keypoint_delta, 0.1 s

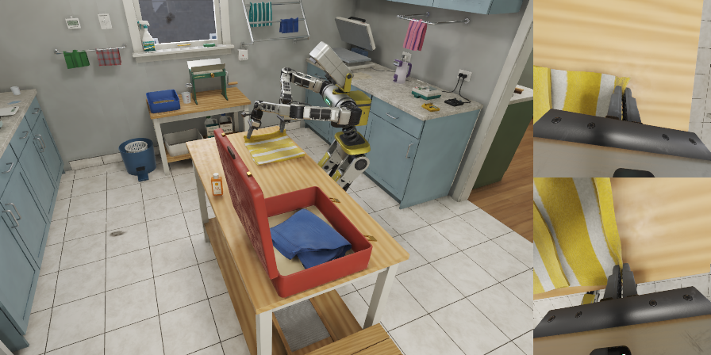R 91 922 1924, -15 98 -10, -38 4 93, 4. L -119 921 1841, -37 93 -9, -21 2 98, 4. Base. Camera 1818, 0 56 83, 100 1 0

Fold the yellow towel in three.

R504483489498500504502500496 L504482486501499501499501510 B500500500
